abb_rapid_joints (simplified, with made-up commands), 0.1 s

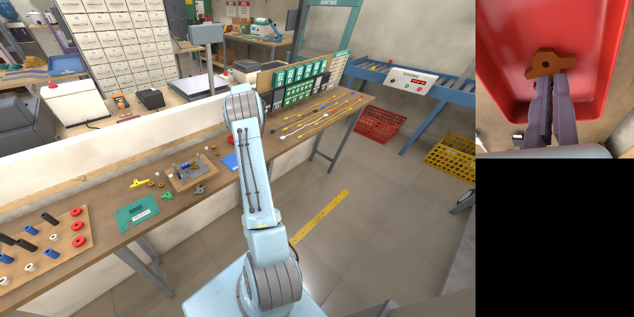R joints 23 46 -18 69 -8 78 8, 591 -332 24, 0 -1 -100, 95 33 0, 3. Torso joints 367. Base. Camera 7 135 541, 60 -44 -67, -59 -81 0
MoveAbsJ [22.6,46.4,-17.9,69.2,-8.4,78.3,7.9], v10, fine, tool0;
g_MoveTo 3.1;
Set_torso [367.0];
Set_base [0.0,0.0,0.0];

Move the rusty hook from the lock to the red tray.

g_MoveTo 18.1;
Set_base [0.0,0.2,0.0];
